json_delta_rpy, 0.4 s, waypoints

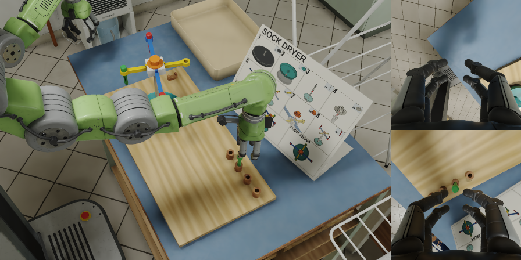R 639 -285 130, -1 1 -100, 48 88 0, 27, tips 18 -21 147, 18 21 147, -18 22 146, -18 -21 147. L 384 373 155, 0 0 -100, 82 -58 0, 31, tips 19 24 147, 18 -24 147, -18 -24 147, -18 24 147. Base. Camera 190 -810 1108, 29 53 -80, 88 -47 0

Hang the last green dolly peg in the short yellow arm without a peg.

{"right": {"position": {"x": 3.6, "y": -4.7, "z": -13.8}, "rotation": {"roll": -0.6, "pitch": -0.9, "yaw": -1.1}, "thumb": {"thumb_x": 0.0, "thumb_y": -0.1, "thumb_z": 0.0}, "index": {"index_x": 0.0, "index_y": -0.2, "index_z": 0.0}, "middle": {"middle_x": 0.0, "middle_y": 0.1, "middle_z": 0.0}, "ring": {"ring_x": 0.0, "ring_y": -0.3, "ring_z": 0.1}}, "left": {"position": {"x": -0.9, "y": 0.4, "z": 0.0}, "thumb": {"thumb_x": 0.0, "thumb_y": -0.7, "thumb_z": 0.0}, "index": {"index_x": 0.0, "index_y": 0.5, "index_z": 0.0}, "middle": {"middle_x": 0.0, "middle_y": -0.5, "middle_z": 0.8}, "ring": {"ring_x": 0.0, "ring_y": 0.4, "ring_z": 0.8}}}
